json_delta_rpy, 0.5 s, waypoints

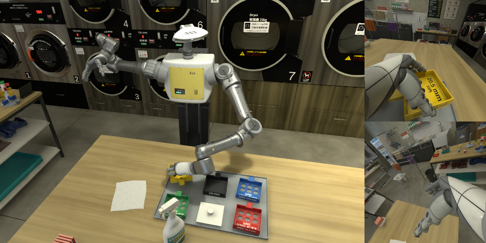R 298 -522 1273, 79 23 -58, 11 -97 -23, 104, tips 9 -10 133, 25 112 135, 7 113 135, -11 113 131. L 553 37 859, -61 -22 -76, -27 96 -7, 104, tips 9 12 131, 23 -104 137, 7 -116 134, -11 -118 129. Base. Camera 1604 310 1876, -82 -19 -55, -20 98 -4

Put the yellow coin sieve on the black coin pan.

{"right": {"position": {"x": 0.4, "y": -0.1, "z": -0.2}, "rotation": {"roll": -0.1, "pitch": 0.0, "yaw": 0.0}}, "left": {"position": {"x": 55.2, "y": -44.1, "z": 14.2}, "rotation": {"roll": -0.7, "pitch": -1.1, "yaw": 30.6}, "grip": 0.81, "thumb": {"thumb_x": 0.0, "thumb_y": -17.0, "thumb_z": 3.0}, "index": {"index_x": 1.0, "index_y": 3.0, "index_z": 1.0}, "middle": {"middle_x": -0.5, "middle_y": 9.6, "middle_z": 1.9}, "ring": {"ring_x": 0.4, "ring_y": 3.9, "ring_z": 0.9}}, "base": {"forward": -0.1, "left": 0.1, "turn_left": 0.0}}
